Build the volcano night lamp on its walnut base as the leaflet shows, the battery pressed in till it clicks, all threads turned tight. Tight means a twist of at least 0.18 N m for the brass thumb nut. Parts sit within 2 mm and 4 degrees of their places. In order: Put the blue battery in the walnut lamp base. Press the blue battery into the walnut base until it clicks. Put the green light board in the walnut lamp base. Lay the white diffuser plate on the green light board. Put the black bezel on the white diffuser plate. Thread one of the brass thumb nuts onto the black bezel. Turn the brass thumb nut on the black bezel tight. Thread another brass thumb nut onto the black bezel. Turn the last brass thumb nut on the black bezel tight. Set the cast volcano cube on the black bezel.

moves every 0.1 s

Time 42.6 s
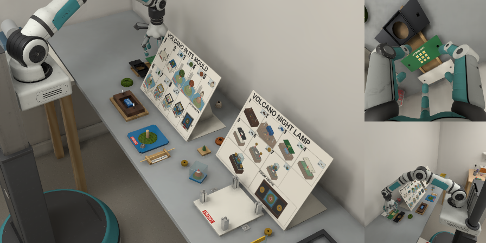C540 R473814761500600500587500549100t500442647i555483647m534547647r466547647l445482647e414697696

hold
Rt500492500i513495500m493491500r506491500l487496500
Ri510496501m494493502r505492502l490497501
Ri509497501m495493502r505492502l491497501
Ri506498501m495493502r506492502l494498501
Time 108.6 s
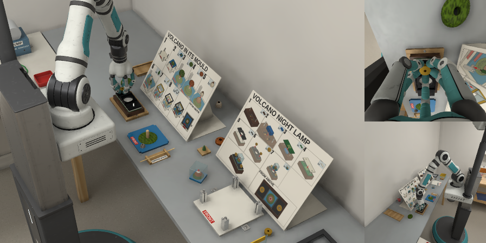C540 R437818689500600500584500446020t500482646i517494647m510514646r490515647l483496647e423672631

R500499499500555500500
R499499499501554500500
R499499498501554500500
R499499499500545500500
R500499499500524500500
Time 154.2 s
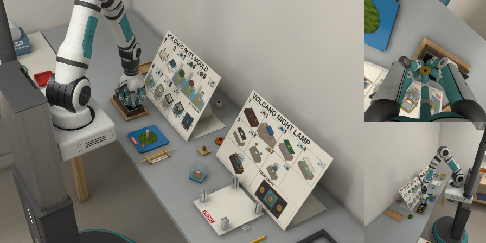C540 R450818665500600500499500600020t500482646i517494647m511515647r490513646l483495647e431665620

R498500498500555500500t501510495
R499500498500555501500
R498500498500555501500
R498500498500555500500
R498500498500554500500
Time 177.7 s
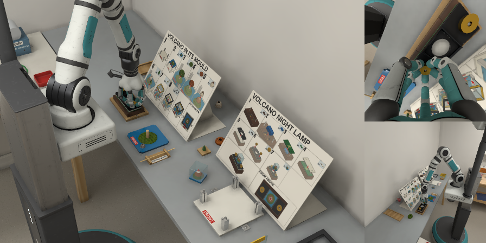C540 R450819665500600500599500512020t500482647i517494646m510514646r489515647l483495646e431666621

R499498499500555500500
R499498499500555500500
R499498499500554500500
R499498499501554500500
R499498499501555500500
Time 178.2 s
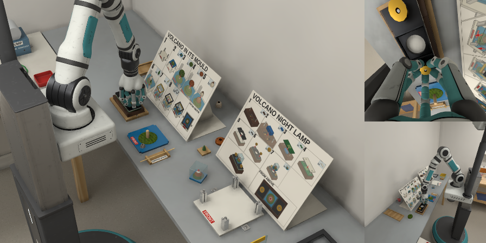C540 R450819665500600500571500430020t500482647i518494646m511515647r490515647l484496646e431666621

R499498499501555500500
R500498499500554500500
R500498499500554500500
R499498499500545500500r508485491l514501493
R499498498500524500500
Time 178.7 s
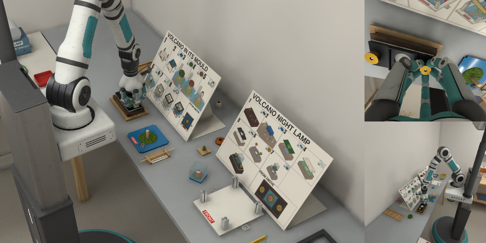C540 R450819665500600500480500402020t500482647i518494646m511514647r489515647l484495646e431666621

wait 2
Rt500509496i490505495m493491494r507488493l512501494
Rt500503499i496502498m497497498r503495498l505501498
Rt500499500i501500500m500501500r500501500l499500500
hold
Rm500501500r499500500
R500499499t500500499i500500499m501501499r499500499l499500499
Rt500498499i502500499m502502499r498502499l497499499
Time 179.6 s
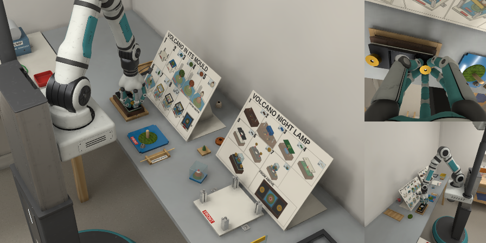C540 R450818665500600500478500402024t500479647i520493647m512516646r488516647l482495646e431666621

R500499499501500500500t500494499i506499499m504505500r496505499l494498500
Rr497505500
Rt500497500
R500499499500499500500i501500501l498499500
R500499499500493500500l499499500
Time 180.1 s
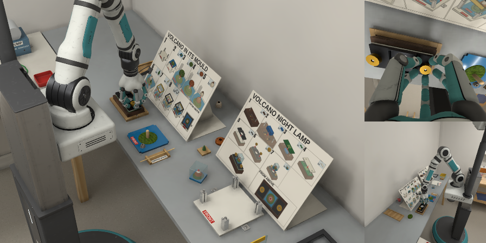C540 R450818665500600500480500402036t500474647i525492646m515521647r485521647l476493646e431666621

R500499498500483500500
R499498498500468500500i499500500
R499497499500454500500
R499497499500447500500
R500497499500446500500
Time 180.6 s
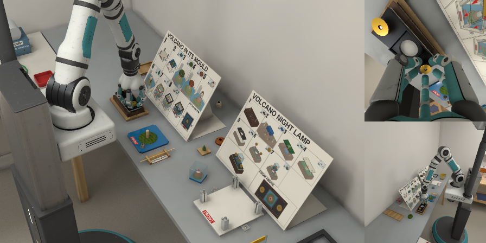C540 R450818665500600500550500413035t500475647i524492647m515521647r485521647l476492646e431665620

R500497499500446500500
R500498499500446500500
R500499498500446500500
R500499498500446500500
R500499499500445500500
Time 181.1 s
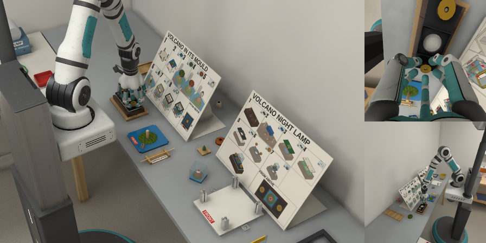C540 R450817665500600500599500485035t500475647i524492647m515521647r485521647l476492646e430665620

R500499499500445500500
R500499499500446500500
R500499498500446500500
R499499498500446500500
R499499499500446500500
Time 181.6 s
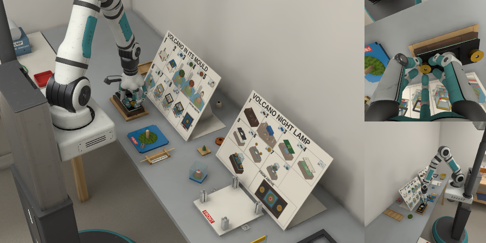C540 R450817664500600500558500581035t500475647i524492647m515521647r485521647l476492646e430665620

R500499499500445500500
R500499499500445500500
R500499498500446500500
R500499499500446500500
R500499499500446500500
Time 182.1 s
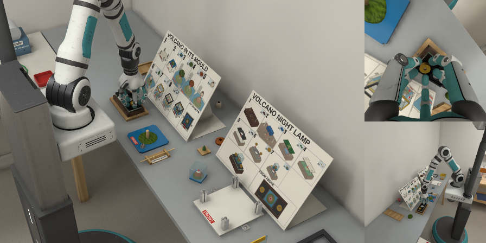C540 R450817665500600500473500596036t500475647i524492647m515521647r485521647l476492646e430665620

R499500499500446500500
R499499498501445500500
R500499498501445500500
R500499499500446499500
R500499499500446499500
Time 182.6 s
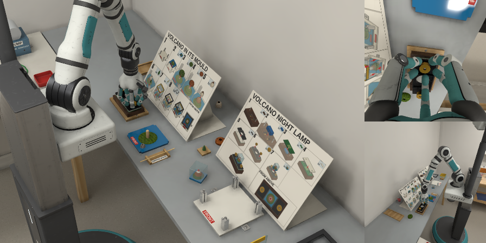C540 R450817665500600500402500519036t500475647i524492647m515521647r485521647l476492646e430665620

R500499499500446500500
R500499498500446500500
R500499499500446500500
R499499499500445500500
R499499499500454500500
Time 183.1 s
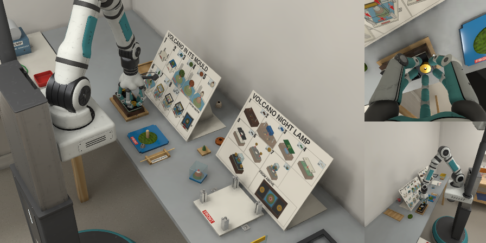C540 R450817665500600500424500435036t500475647i524492647m515521647r485521647l476492646e430665620

R500499498501474500500
hold
hold
hold
R499500499t500503500i497501500m498497500r502497500l502501500
R499501499t500505500i495501500m497496500r503495500l504501500
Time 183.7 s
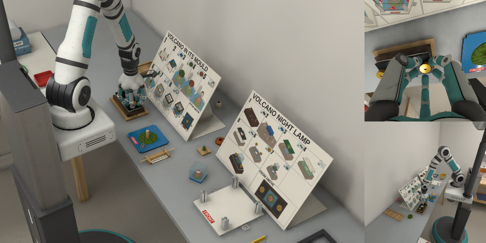C540 R450817665500600501441500420033t500476647i523493647m515520647r486520647l477492647e430665620

R500502499t500505500i495501500m497496500r503495500l505501500
R500502499500501500500t500505500i495502500m497495500r504495500l505501500
R500501499500507500500t500505500i495502500m497495500r504495500l505502500
R500499499500515500500t500501500i494502500m496495500r504495500l505502500
R500499498500531500500i499500499m499500499r501499499l505502500
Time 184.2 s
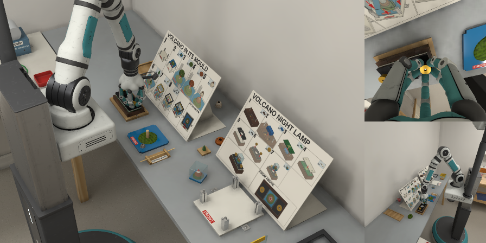C540 R450818665500600500432500426022t500481648i518494648m512516648r490515648l482494647e431665620

R500500498500546500500t500505498i494502497m496495497r503495497l504501498
R500500499500554500500t500509496i490504494m493491494r506491494l509503494
R499499499500555500500t500512494i485506492m490487492r509486491l514504491
R499499498500555500500
R499499498500555500500i486506492
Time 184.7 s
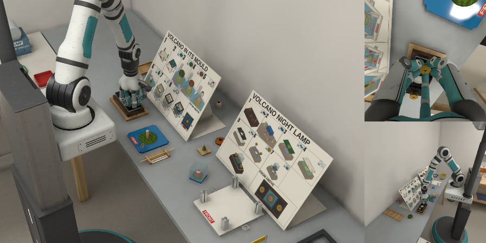C540 R450818665500600500401500510020t500482647i517494647m510515647r490514647l483494646e431666621

R499499498500555500500m492488492
R499499498500554500500
R499498498500554500500
R499498498500555500500
R499499498500555500500
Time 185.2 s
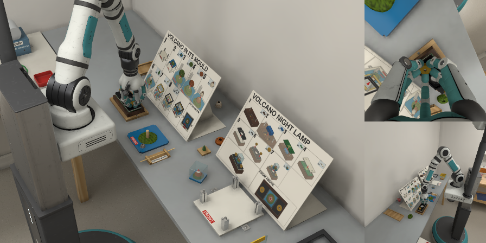C540 R450818665501600500465500594020t500482647i517494647m510515647r490514647l483494647e431666621

R499499498500555500500
R499499498501555500500
R499499498501555500500
R499498498500554501500m493487492l513505492
R499498499500554501500
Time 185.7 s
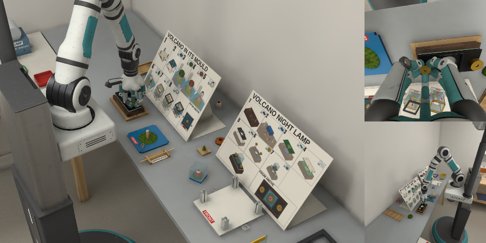C540 R450818665500600500560500580020t500482647i517494647m511515647r490514647l483494646e431666621

R499499499500555500500
R499499499500555500500
R499498499501555500500
R499498499501550500500
R499498499500537500500
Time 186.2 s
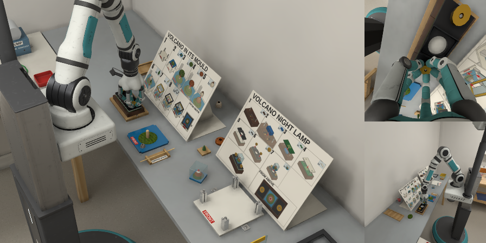C540 R450819665500600500600500498020t500482647i516493647m512514647r492516647l483497646e431666621

R499498499500525500500r505484491l513501493
R499498499500519500500i488509492m490489492r504483491l513499493
R499498499500518500500
R499498499501518500500i489511492m488490492r502482491l514497493
R499498498501518500500
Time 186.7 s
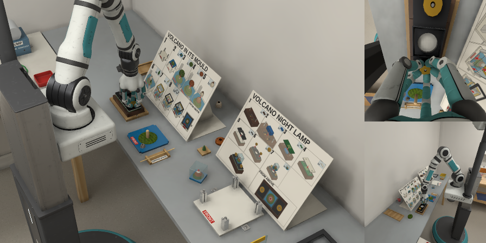C540 R450819665500600500593500464020t500482647i516492646m513513647r493516647l483497646e431666621

R499498498500526500500i490512493m488491493r501481491l514496494
R500498499500540500500
R500498499500551500500i490514493m487492493r500480491
R499498499501555500500l515496493
R499498499501556500500
